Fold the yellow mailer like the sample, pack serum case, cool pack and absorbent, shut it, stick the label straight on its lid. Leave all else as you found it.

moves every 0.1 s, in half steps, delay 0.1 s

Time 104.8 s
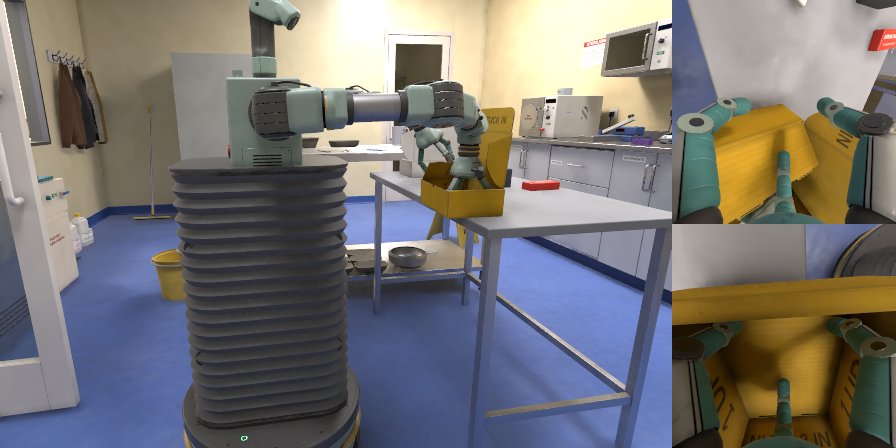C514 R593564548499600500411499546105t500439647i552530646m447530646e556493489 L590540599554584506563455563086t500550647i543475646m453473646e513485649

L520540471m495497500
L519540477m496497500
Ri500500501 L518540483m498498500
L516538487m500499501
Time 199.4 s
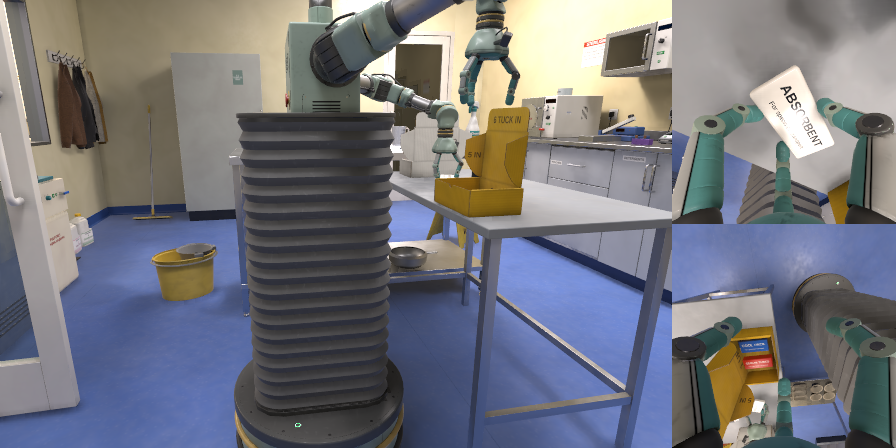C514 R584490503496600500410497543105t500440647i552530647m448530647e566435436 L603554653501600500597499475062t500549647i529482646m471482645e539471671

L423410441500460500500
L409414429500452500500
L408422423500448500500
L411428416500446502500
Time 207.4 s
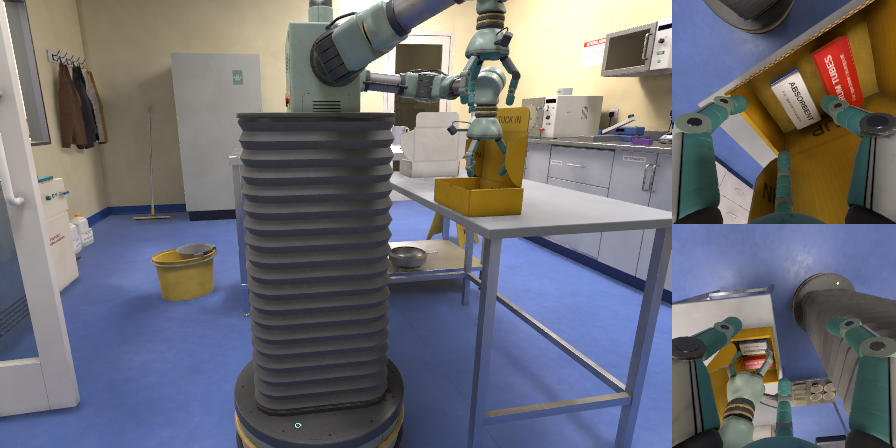C514 R584490503496600500410497543105t500440647i552530647m448530647e566435436 L601536548500600500483500598092t500555647i547473647m453473647e574474613

L449466495
hold
hold
hold
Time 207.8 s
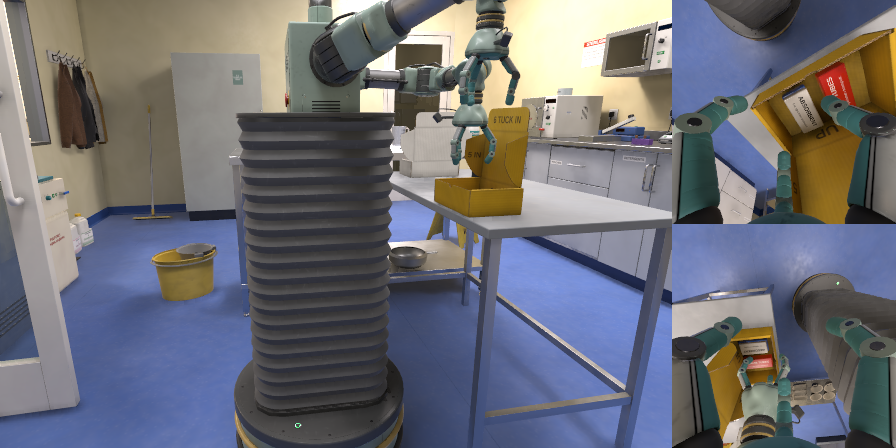C514 R584490503496600500410497543105t500440647i552530647m448530647e566435436 L591529546500600500483500598092t500555647i547473647m453473647e574470614

hold
hold
R496500503
R496506503e502510502 L498496500e502502498
R496514503e502518502 Le502506498
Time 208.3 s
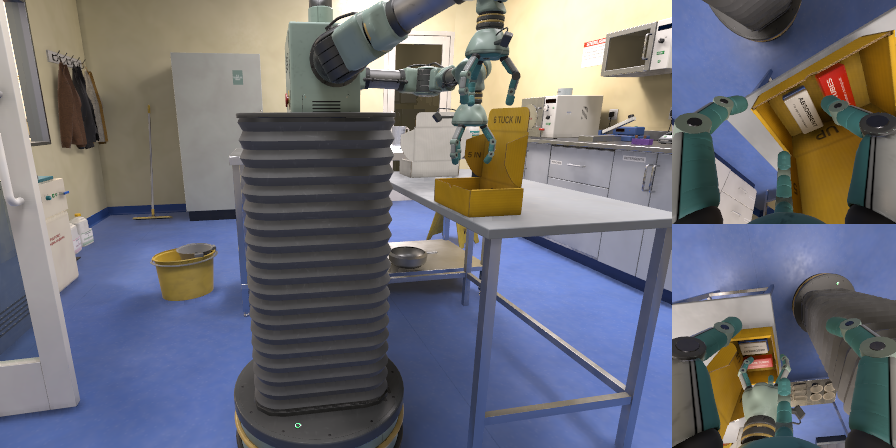C514 R584490503496600500410497543105t500440647i552530647m448530647e566435436 L591528546500600500483500598092t500555647i547473647m453473647e574470614

R496524503e502528502 Le502508498
R498530500e502536502 Le502512498
R498538502e502542502 L498494502e502512498
R498544502e502548502 Le500514498
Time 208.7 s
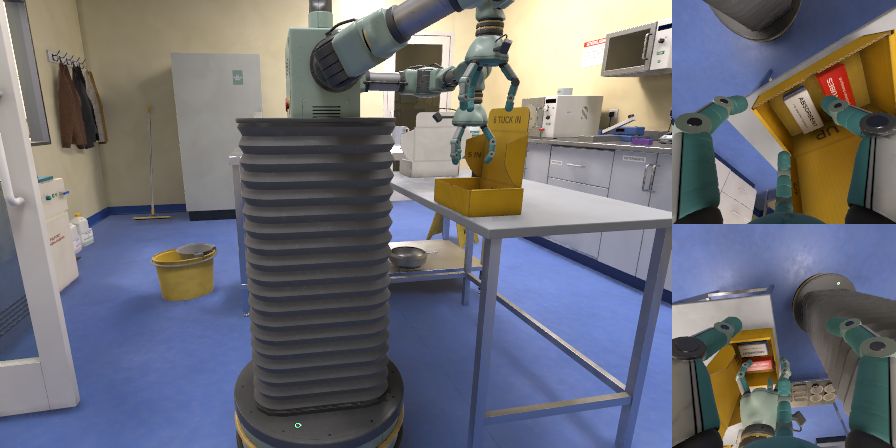C514 R584494503496600500410497543105t500440647i552530647m448530647e566438436 L591529546500600500483500598092t500555647i547473647m453473647e574471614

R496548503e502554502 Le500516498
R496552503e502556502 Le499516496
R496554501e502558502 Le499516496
R496556501e502558502 Le499516496
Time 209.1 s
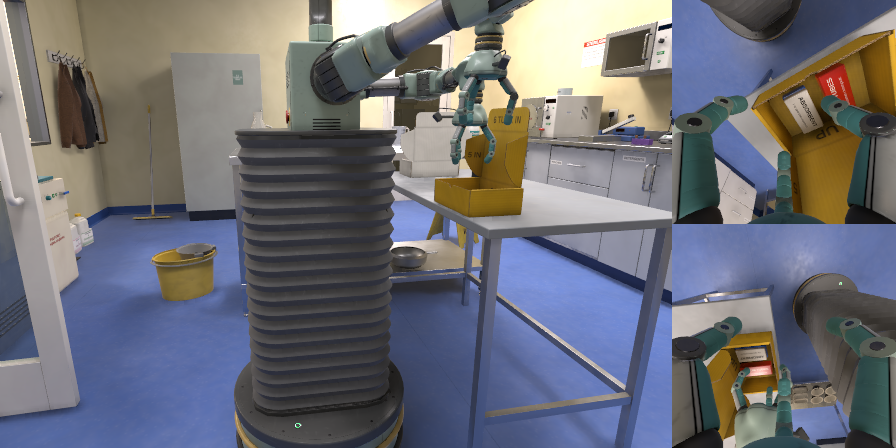C514 R584502503496600500410497543105t500440647i552530647m448530647e567446436 L591528546500600500483500598092t500555647i547473647m453473647e574473614

R498556500e502558502 Le497516496
R498554502e502558502 Le497518494
R498550502e503556504 L496498503e497518494
R496546503e501554504 Le495518495
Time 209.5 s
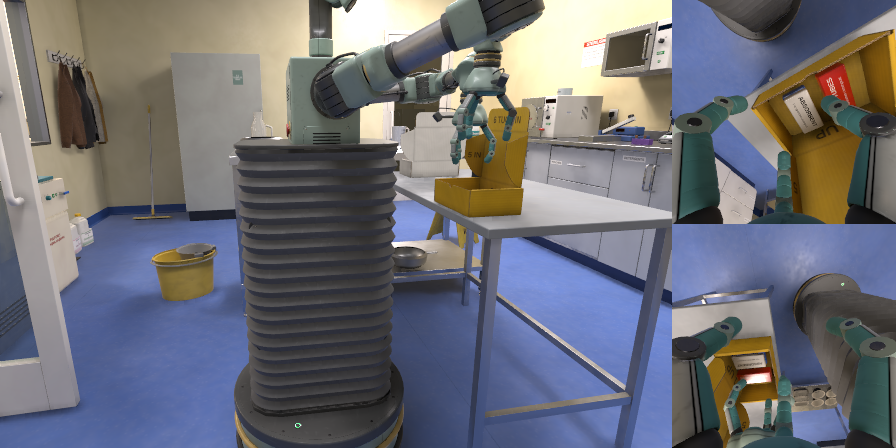C514 R584511503496600500410497543105t500440647i552530647m448530647e567455436 L591528546500600500483500598092t500555647i547473647m453473647e574476614

R496540503e500548502 Le495516495
R496534503e500542502 L496498501e497514494
R498526502e502532502 Le497510494
R498518502e502522502
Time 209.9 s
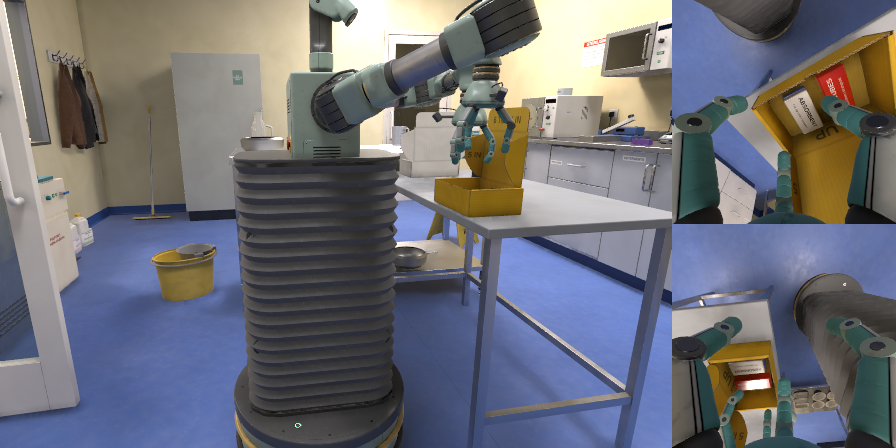C514 R584518503496600500410497543105t500440647i552530647m448530647e566462436 L591528546500600500483500598092t500555647i547473647m453473647e573478613

hold
L498500502
hold
hold
R538494513512502502500t500507500i494497500m505497500 L501454504502510500500t500507500i507496500m494496500
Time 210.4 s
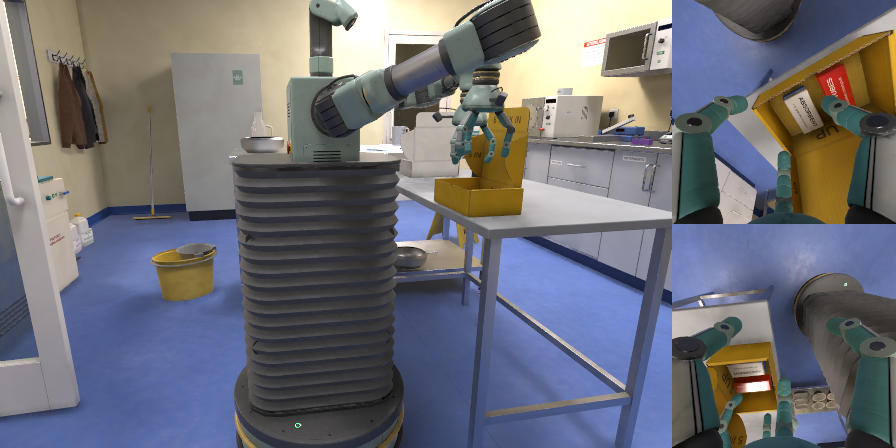C514 R584520503496600500410497543105t500440647i552530647m448530647e566465436 L591528546500600500483500598092t500555647i547473647m453473647e573479613

R580488525525504504500t500512500i490494500m510494500 L503410506502520498500t500515500i514492500m487492500
R618482533537506507500i490494500 L505368507504528497500t500522500i520488500m480489500
R631478537543506506500t500504500i493495500m508495500 L505354507504532497500t500525497i522487497m477487497
R635478539545506505500t500495500i498499500m502499500 L505348509504532497500t500522493i523487491m477487491
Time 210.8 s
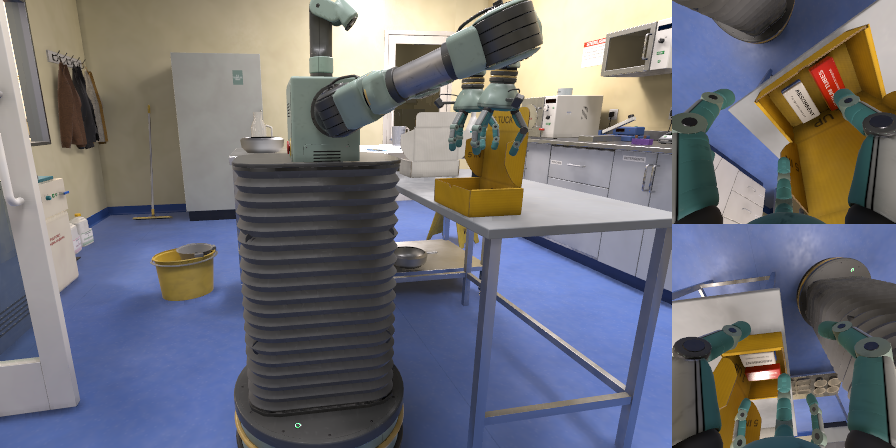C514 R595518506494599512411489544084t500450647i543525647m457525647e568467436 L592516547501600501492499600129t500573647i563464647m437464647e571471612

R637478538545506505500t500497500i499499500m501499500 L505348509504534497500t500518492i516491491m484490491
R637478538543508506500t500503500 L508348513503536495500
R637478540543508506500t500510499i489493498m511493498 L510354515505540495500
R636482545543508504500t500502500i499500500m500500499 L515372518505546495500t500503498i502499499m498499499
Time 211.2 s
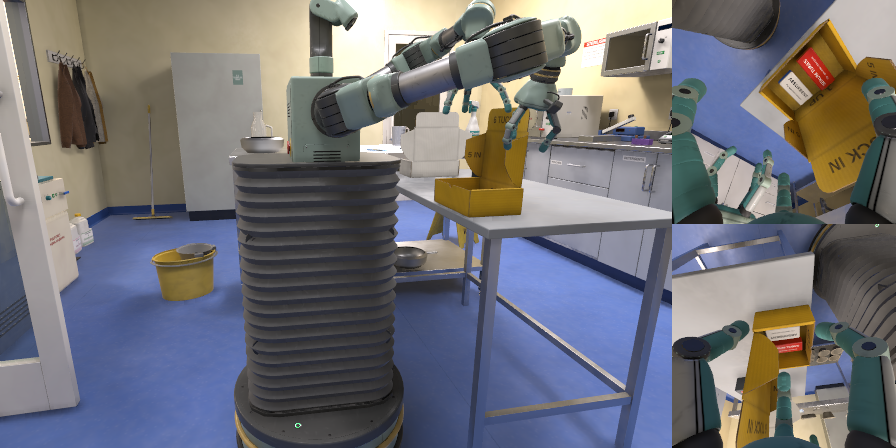C514 R616515513491593535413475543081t500450647i541524647m459524647e573472441 L594493548502600503510497599142t500595639i581453639m419453639e564453609

R626486548543508504500t500501500i502501500m498501500 L517396520505550495500t500500499m499500500
R587502556533506503500t500498500 L524428525505552495500
R544518564522504501500 L526456528505552495500
R504532570i501501500 L529478530507552495500
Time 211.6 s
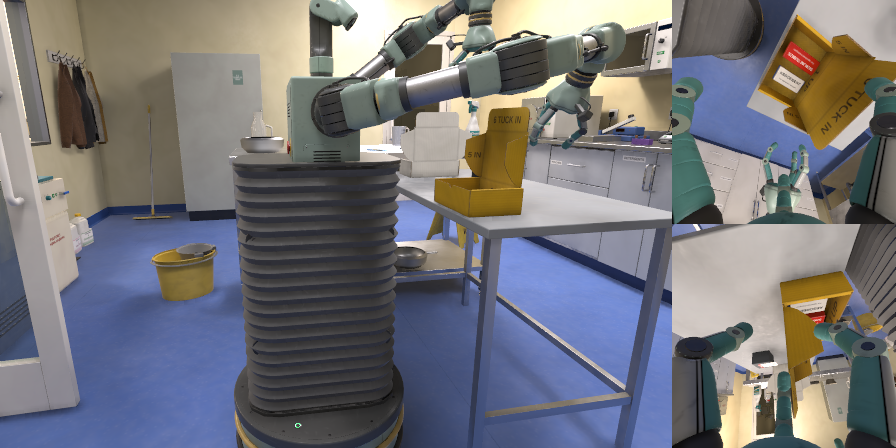C514 R634513521489584554415464539079t500452647i541523646m459524646e581477452 L597478551506600505535493593142t500595638i583452638m417452638e556440604

R484534567 L529490530507552495500
R481526549 L529496530507552495500
R486514528500502500500 L529498532505552495500
L531500532505554495500
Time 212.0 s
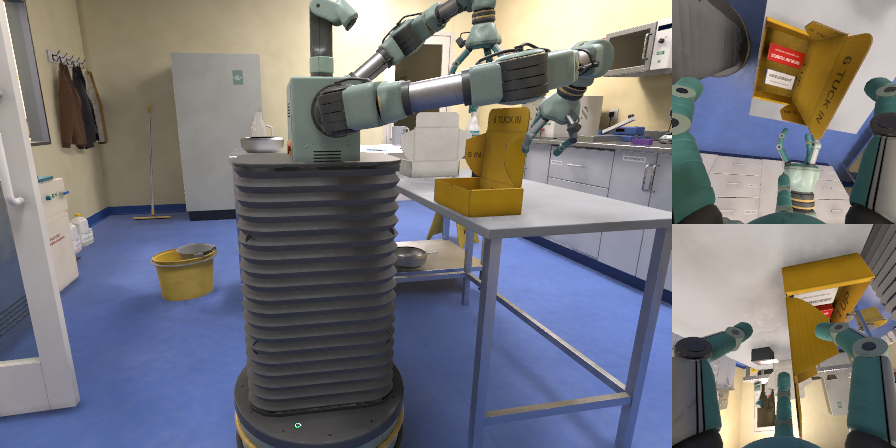C514 R634518530490582556415463538080t500452647i541524646m459524646e583482455 L602476555509599507559489580142t500595638i583452638m417452638e554437604

L529502530505554495500
L526508528505554495500
R496498503 L524516527507552495500
L520526523507552495500
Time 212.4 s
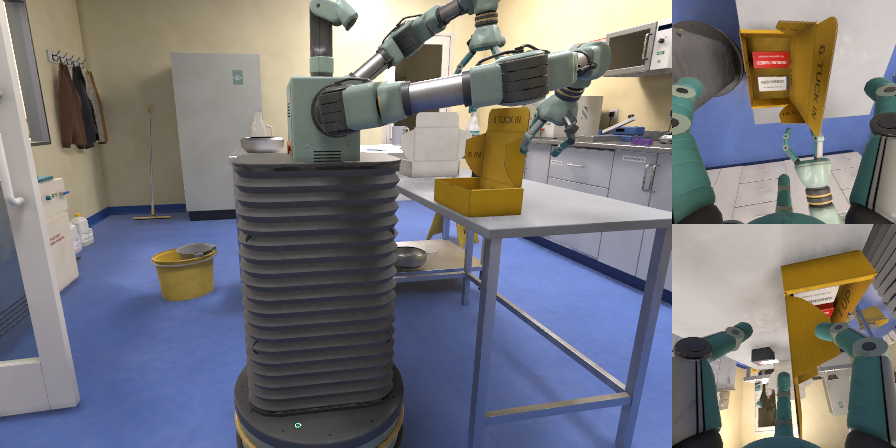C514 R633519531490582557416463539080t500452647i541524646m459524646e583482455 L607477560514599506579486560142t500595638i583452638m417452638e554438607

L517536522507552493500
L515544518505552493500
L513552516505552495500
L514564514503544495500e528550536
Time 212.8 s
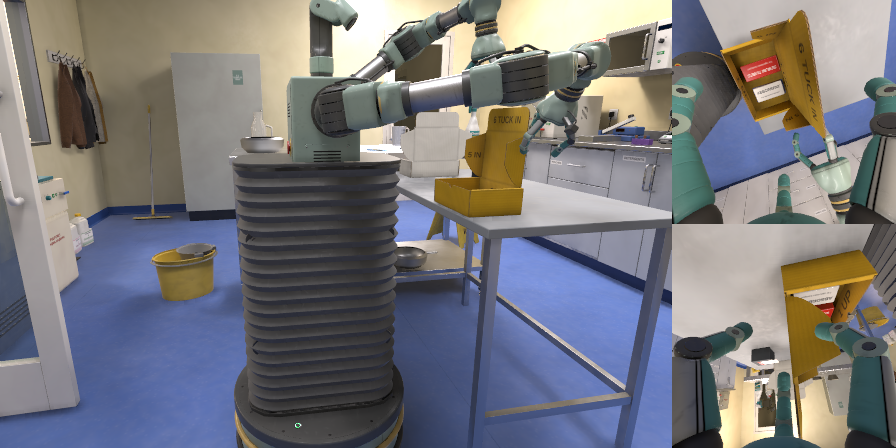C514 R633519531490582557416463539080t500452647i541524646m459524646e583482455 L611482563518598505592481536142t500595638i583452638m417452638e556441612

L516580512504536497500
L518594510502524498500
L519602507
L519606507
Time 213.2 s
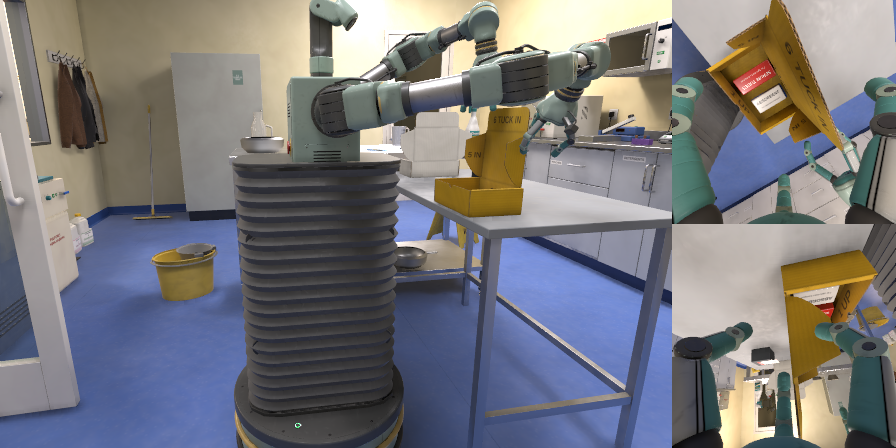C514 R633519531490582557416463539080t500452647i541524646m459524646e583482455 L614495564520598503596479517142t500595638i583452638m417452638e560448617

L517604508
L509594505500500498500
L498580502501500494500
L490568499501500490500
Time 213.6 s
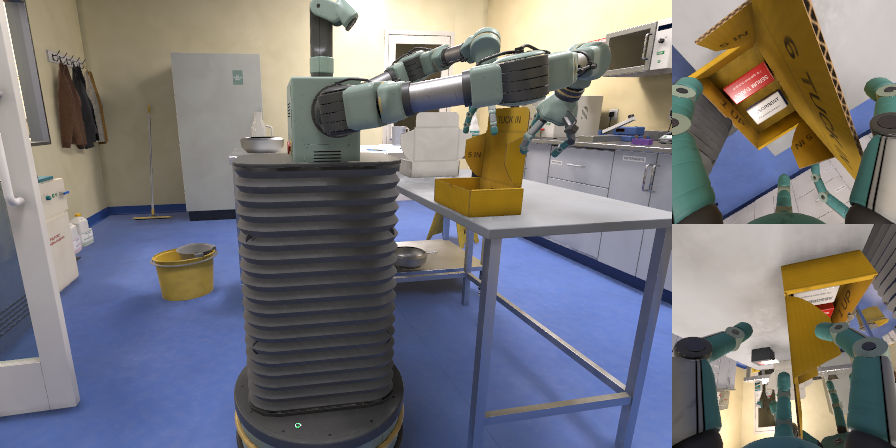C514 R633519531490582557416463539080t500452647i541524646m459524646e583482455 L616511565521598503596479516142t500595638i583452638m417452638e564458621

L484560498502500486500
L480558499504500475500
L478554499507500465500t500500501
L480558501510500456500
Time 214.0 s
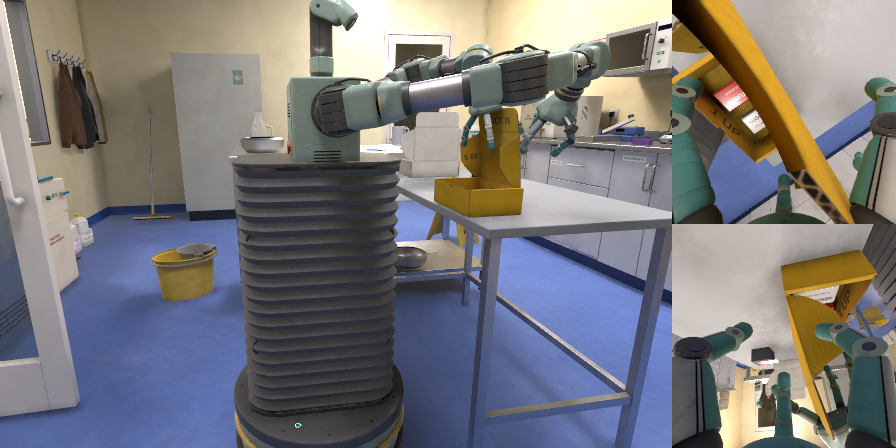C514 R633519531490582557416463539080t500452647i541524646m459524646e583482455 L615519564530595505594469516142t500595638i583452638m417452638e566463624

L490566501509498452500
L507570505509498452500
L521560505509500450500
L525546506509500450500
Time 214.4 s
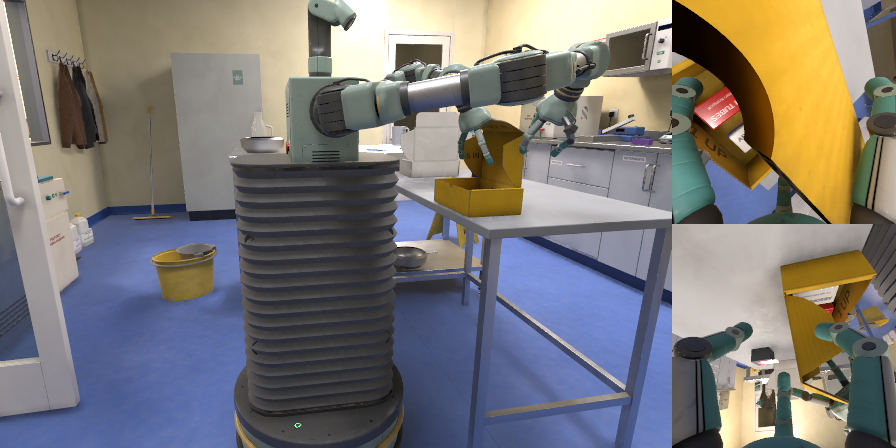C514 R633519531490582557416463539080t500452647i541524646m459524646e583483456 L614527564553584510583446514142t500596639i583452638m417452638e566466626

L525534506509500448500
L527530506509500448500e511500466
L531530506509500450500t500497501e506470443
L527524506507500465500e502462443
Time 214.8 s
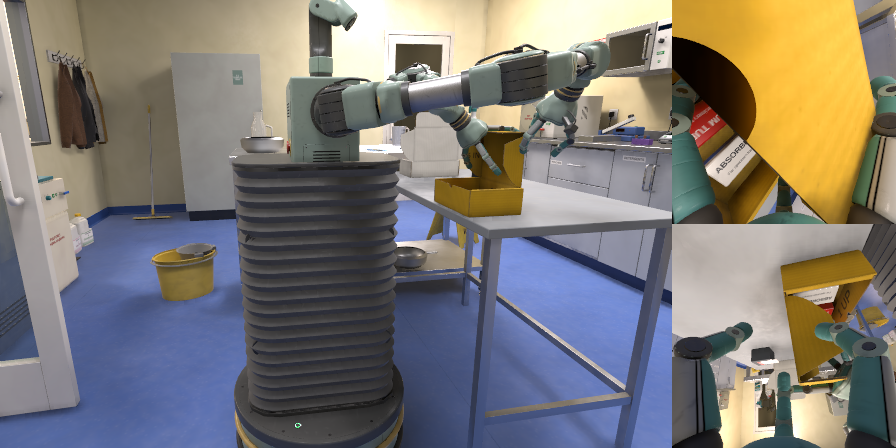C514 R633519531490582557416463539080t500452647i541524646m459524646e583482455 L619531565574566513565425511142t500599636i583452638m417452638e567468624

L517518506t500495503e500472460
Lt500493504
L503510504502500500500t500492505
L501510504
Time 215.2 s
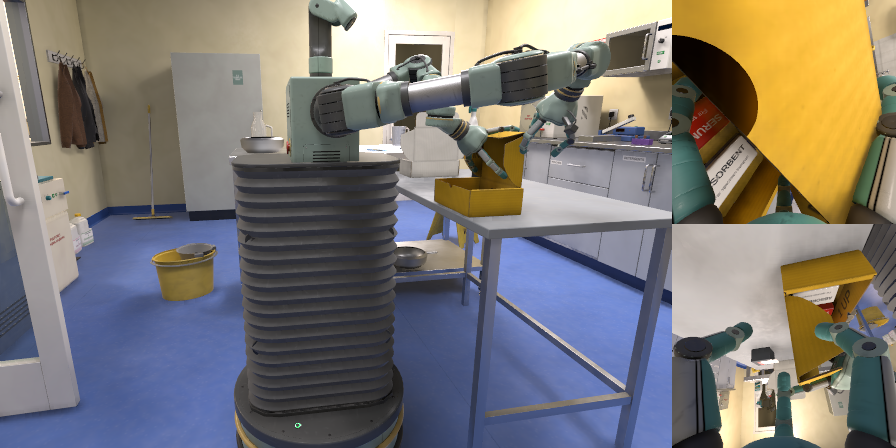C514 R633519531490582557416463539080t500452647i541524646m459524646e583482456 L622532565582555514554417510142t500599635i583452638m417452638e567462617

Lt500491506
hold
Lt500490506
R501500504 Lt500490506
Lt500490507
Lt500490507
Lt500489507
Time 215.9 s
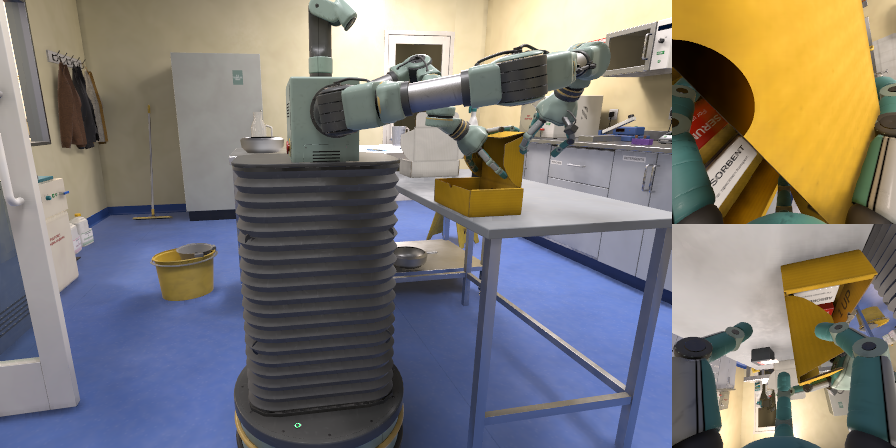C514 R633519531490582557416463539080t500452647i541524646m459524646e584483456 L622532565582555513554416510142t500597637i583452638m417452638e567462617

hold
Lt500488507
hold
Lt500488507
L494508503502500512500t500496503i493504506m508504506
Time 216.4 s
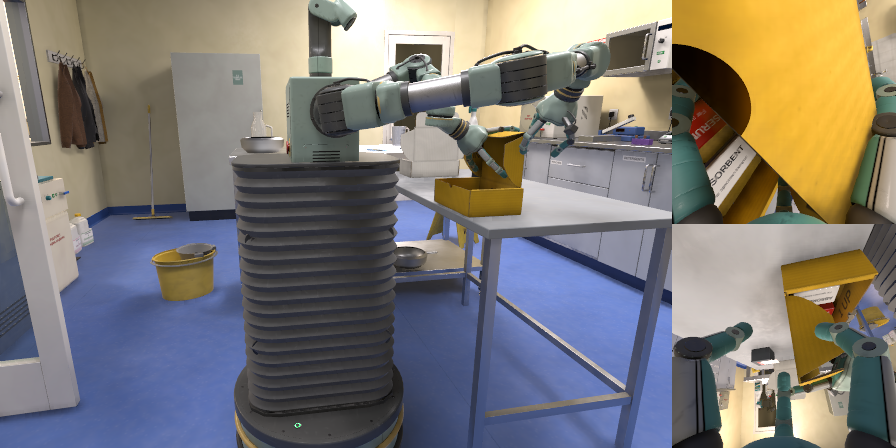C514 R633519531490582557416463539080t500452647i541524646m459524646e584483456 L622531565583555513554416510142t500597638i583452638m417452638e567462617

L486496502498500527500t500498501i490506508m511506508
L478478501496500543500t500498501i489506508m511506508
R498498502 L476454500493500552500i488507505m511507505
L469430498492500554500t500498501i487507502m512507502
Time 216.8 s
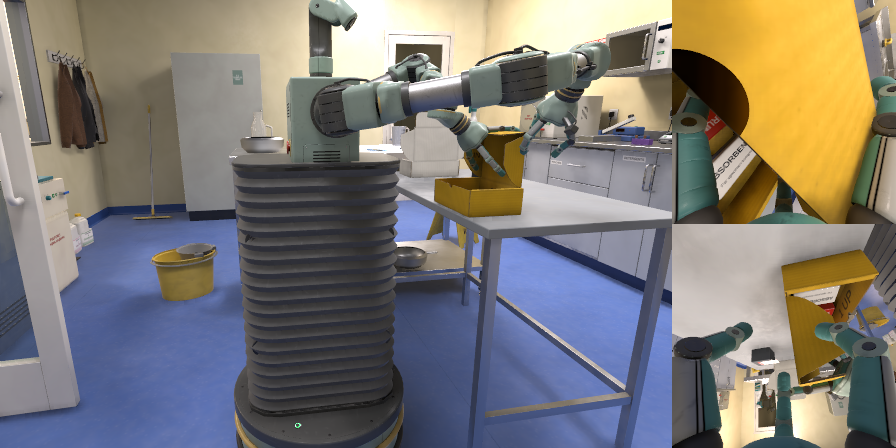C514 R634519531490582557416463539080t500452647i541524646m459524646e584483456 L620531565575565513564424511142t500597637i574458645m427458646e566461619

L461408496489500552500i490506500m510506500
L446394492491500546500i491505500m509505500
L430388488492500540500i491506500m509505500
L420386490491500534500i490506500m510506500
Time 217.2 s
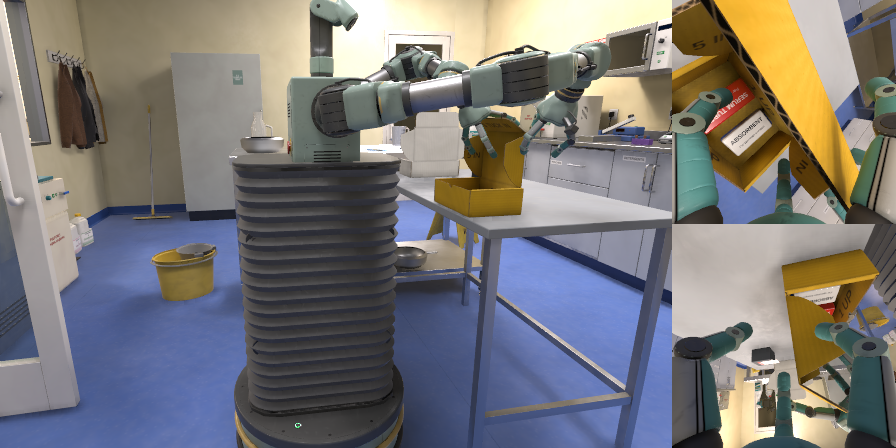C514 R634519531490582557416463539080t500452647i541524646m459524646e583483456 L614518565555583510582444514140t500596638i560465647m440465647e561454624

L419386500491498532500i490506500m509505500
L439394525482494529500i490505500m509505500
L469408561474488528500i490506500m510506500
L500422593464484528500t500492505i499500500m501500500
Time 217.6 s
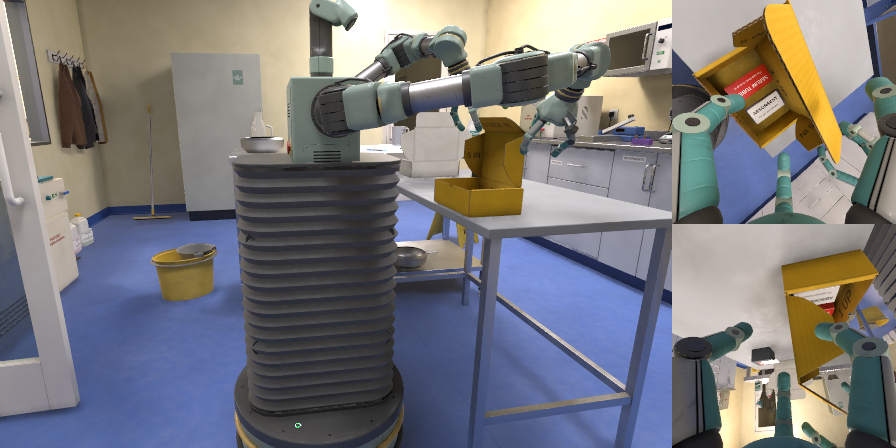C514 R633519531490582557416463539080t500452647i541524646m459524646e583483456 L603502565541591505589459518122t500596638i548472647m451472647e555445626

L519432612459480526500t500471510i491505499m509505499
L528444619457478524500t500478508i497501500m502502500
L531454617457476524500t500478504i497502500m504503500
L532476610457474524500t500485500
